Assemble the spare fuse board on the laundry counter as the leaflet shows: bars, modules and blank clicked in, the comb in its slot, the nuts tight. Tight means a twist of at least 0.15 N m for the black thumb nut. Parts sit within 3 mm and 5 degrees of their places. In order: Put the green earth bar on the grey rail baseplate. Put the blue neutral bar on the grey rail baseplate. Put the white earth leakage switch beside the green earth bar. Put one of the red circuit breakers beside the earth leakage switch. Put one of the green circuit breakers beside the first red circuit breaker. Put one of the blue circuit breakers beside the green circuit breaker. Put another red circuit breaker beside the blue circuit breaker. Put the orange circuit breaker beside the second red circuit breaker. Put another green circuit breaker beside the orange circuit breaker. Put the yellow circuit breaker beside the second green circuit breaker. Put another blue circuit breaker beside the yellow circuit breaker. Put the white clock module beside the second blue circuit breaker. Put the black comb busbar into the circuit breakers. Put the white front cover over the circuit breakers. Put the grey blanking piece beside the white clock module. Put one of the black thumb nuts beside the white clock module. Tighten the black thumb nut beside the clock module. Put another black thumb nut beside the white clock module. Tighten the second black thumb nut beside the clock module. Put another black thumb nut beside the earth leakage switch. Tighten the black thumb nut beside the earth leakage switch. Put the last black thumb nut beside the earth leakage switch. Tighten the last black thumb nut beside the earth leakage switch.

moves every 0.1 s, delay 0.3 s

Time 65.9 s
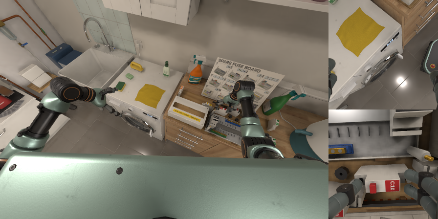C561 R607665348500600500410500543058t500462645i512537647m488537646e593609269 L436620333533588534529525407126t500575645i512426647m488426647e379593247

Rt500499500m500496500
Rt500505499i500496499m500497500
Rt500519494i500487496m500489497
Rt500529489i500480494m500480494
R501494499t500526490m500483495
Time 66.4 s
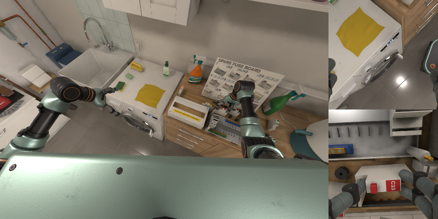C561 R607665348500600500410500543042t500469645i512529647m488528646e593609269 L436620333533588534529525407126t500575645i512426647m488426647e379593247

R500485499t500522492i500477493m500491498
R499471497501505500500t500515496i500479495m500503502
R497456492500513500500t500509498i500483496m500508503
R494450485500524500500t500506499i500485497m500509503
R491454479500536500500t500504499i500487497m500510502
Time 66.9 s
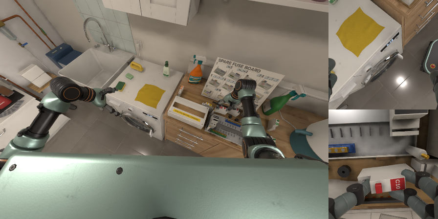C561 R607662347500600500410500543030t500478643i512533647m488515643e594609269 L436620333533588534529525407126t500575645i512426647m488426647e379593247

R489469475500544500500t500502500i500489498m500509502
R489484473500549501500t500501500i500490498
R488495472500551501500t500501500i500491499
R488499472500552501500t500501499m500502500
R489499474501549501500t500502499i500490498m500501500
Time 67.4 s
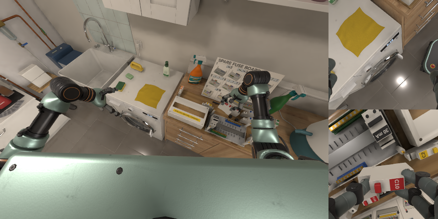C561 R603641339501600501447500585036t500475645i512533647m488524646e601608263 L436620333533588534529525407126t500575645i512426647m488426647e379593248

R489499475501547501500t500504499i500490498
R491499479500538501500t500506498i500489497m500499500
R493499485500526501500t500508498i500489497
R497499492500515500500
R499499497i500489497
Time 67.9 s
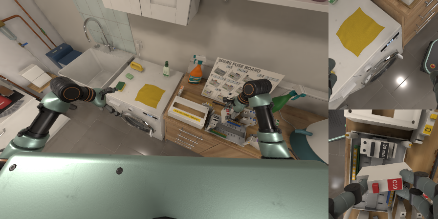C561 R597641326501600502531498595038t500473645i512530647m488525646e606608251 L436620333533588534529525407126t500575645i512426647m488426647e379593248

hold
hold
hold
R499505498
R499513499499500500500
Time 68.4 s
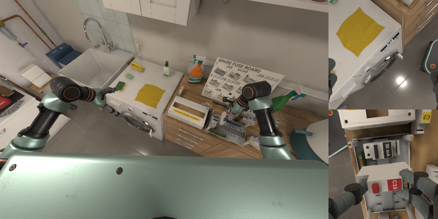C561 R595641323502600501548498588037t500473645i512530647m488524646e607608248 L436620333533588534529525407126t500575645i512426647m488426647e379594248

R498525500499501500500
R497534501
R497536500
R498533499
R499524499
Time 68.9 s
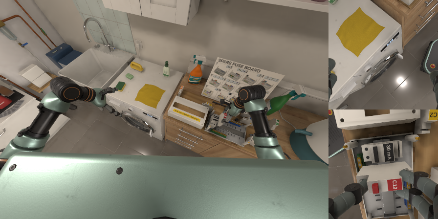C561 R595649323501600500549499587037t500473645i512530646m488524646e603611247 L436620333533588534529525407126t500575645i512426647m488426647e379593248

R500518499
R500514499
R500514498
R500511498i500490498
R500513498t500509498i500490499m500496499
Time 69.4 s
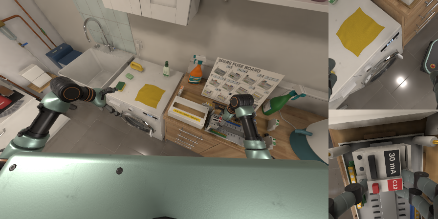C561 R594663324502600500549499587037t500474645i512530646m488524646e596615245 L436620333533588534529525407126t500575645i512426647m488426647e379593248

Rt500510498i500487499m500494499
R501511499t500512497i500485498m500493498
R501507499m500493498
R501502499
R501498499i500486498m500496499
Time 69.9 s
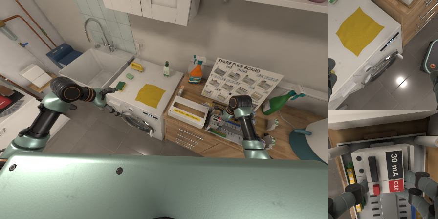C561 R595665325502600501549498587035t500475644i512531646m488523646e596616246 L436620334534588534529525408126t500575645i512426647m488426647e380594249

R501495499t500511497m500497499
R501495499t500510498i500488499m500499500
Rt500509498m500501500
R500496498t500508498i500490498m500502500
Rt500506498i500491498m500503500
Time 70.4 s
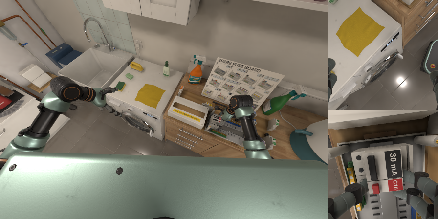C561 R594664323501600500549499587034t500474645i512531647m488520645e595615244 L436620333533588534529525407126t500575645i512426647m488426647e379594248

R500497499t500504499i500494499
R500498499t500501500i500498500m500500501
R500499499t500499500i500501500m500499500
Rt500498500i500502500m500501500
R500498499t500497500i500503500m500503500
R500491499t500496500i500504500m500505500
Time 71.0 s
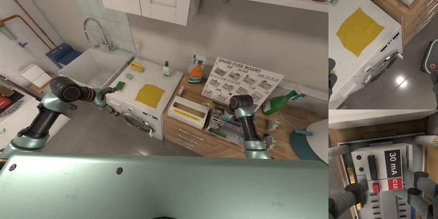C561 R594663323502600501549499587037t500473646i512532648m488521646e596615244 L436620333533588534529525407126t500575645i512426647m488426647e379593248

R500482499t500491500i500507500m500515501
R500477499i500504499m500517501
R500477499500499500500i500501499m500511501
R504484499500493500500m500503500
R510494499500485500500
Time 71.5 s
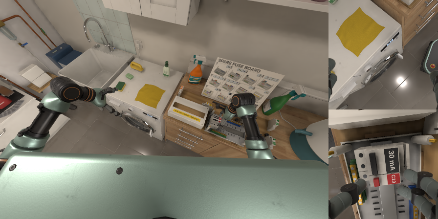C561 R594659323502600501549499587051t500466646i512538648m488531646e597614245 L436620333533588534529525407126t500575645i512426647m488426647e379593248

R519499500499471500500t500499500
R526500501499458500500
R531499501499450500500
R533500501500447500500
R533500501500446500500
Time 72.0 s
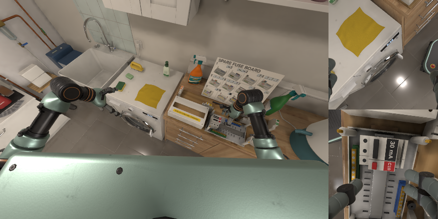C561 R600654324502600500520499598058t500462645i512537647m488537646e603611245 L436620333533588534529525407126t500575645i512426647m488426647e379593248

R532499500500445500500
R531499500500447500500
R532499500500446500500
R532499501500447500500
R531499501500449500500
